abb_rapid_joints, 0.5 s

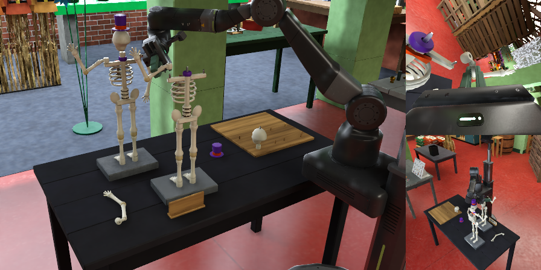R joints -42 56 35 75 106 20, 402 558 449, -83 50 -25, 4 49 87, 9. Torso joints 524. Base. Camera -644 1092 814, 74 -50 -44, -55 -83 3
MoveAbsJ [-41.6,56.0,35.2,74.8,106.1,20.4], vmax, fine, tool0;
g_MoveTo 9.2;
Set_torso [523.8];
Set_base [0.0,0.0,0.0];

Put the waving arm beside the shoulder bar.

MoveAbsJ [-41.8,56.2,35.9,74.1,105.6,19.0], vmax, fine, tool0;
g_MoveTo 0.0;
Set_base [0.0,0.2,0.0];
